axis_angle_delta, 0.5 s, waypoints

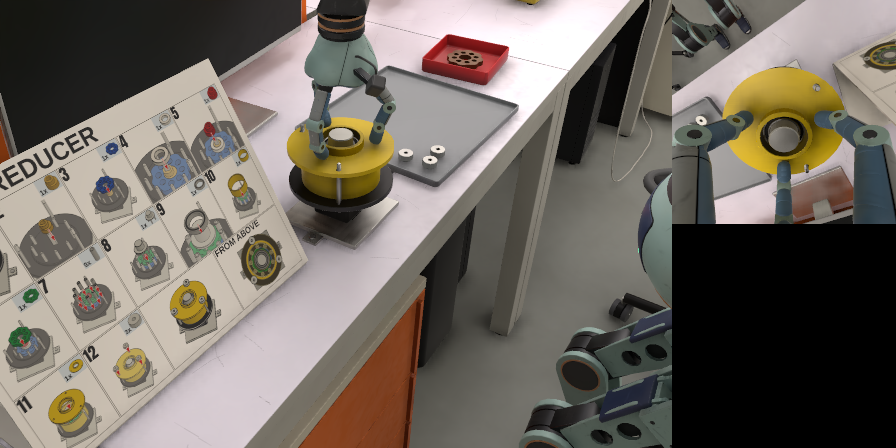R 456 178 138, 0 0 -100, 87 50 0, 78, tips 0 -47 147, 41 23 146, -41 24 146. Base. Camera -3 918 657, 42 -67 -61, -85 -53 0

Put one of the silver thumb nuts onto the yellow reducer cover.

position: 0.0 0.0 2.2; gripper: 7.8; thumb: 0.0 0.0 0.0; index: 0.0 0.0 0.0; middle: 0.0 0.0 0.0
base: 0.0 0.0 0.0
